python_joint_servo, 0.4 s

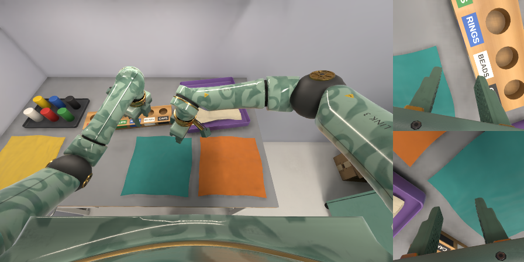R joints 79 5 -104 83 -129 76 -3, 433 55 895, 8 15 -99, -91 43 -1, 44. L joints 38 16 -28 86 72 -139 -37, 509 226 899, 8 15 -99, 91 -42 1, 44. Torso joints 396. Base. Head 0 57. Camera 117 -1 1419, 54 0 -84, 0 -100 0
right.servo_j([1.387, 0.094, -1.811, 1.457, -2.247, 1.329, -0.054])
right.gripper.move(0.044)
left.servo_j([0.661, 0.273, -0.496, 1.501, 1.258, -2.429, -0.651])
left.gripper.move(0.044)
torso.move(0.396)
base.move(0.000, 0.000, 0.000)
head.move(0.000, 1.001)

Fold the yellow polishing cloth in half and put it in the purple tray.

right.servo_j([1.388, 0.092, -1.811, 1.458, -2.249, 1.331, -0.052])
left.servo_j([0.659, 0.275, -0.495, 1.505, 1.260, -2.430, -0.650])
base.move(0.005, 0.043, 0.054)
